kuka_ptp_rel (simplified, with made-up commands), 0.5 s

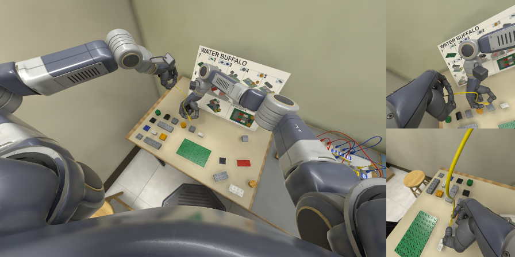R joints -3 70 -79 36 102 -83 -24, 471 59 101, -62 -17 -77, 23 89 -38, 12, tips 17 28 106, 17 66 108, 6 43 74, -10 40 66, -22 39 59. L joints 52 95 -88 104 77 -56 46, 517 130 273, -4 -17 -98, -97 26 0, 0, tips 18 -40 107, 20 -51 108, 7 -45 63, -10 -43 56, -22 -42 50. Torso joints 589. Base. Camera 100 8 670, 49 5 -87, 9 -100 0

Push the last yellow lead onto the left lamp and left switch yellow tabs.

R: PTP_REL {A1 0.05, A2 -0.10, A3 -0.03, A4 0.25, A5 -0.07, A6 0.12, A7 0.17}
R: GRIP(2.9)
R: SET_thumb({thumb_x 0.5, thumb_y 5.3, thumb_z -0.4})
R: SET_index({index_x 1.2, index_y -9.6, index_z 0.1})
L: GRIP(0.5)
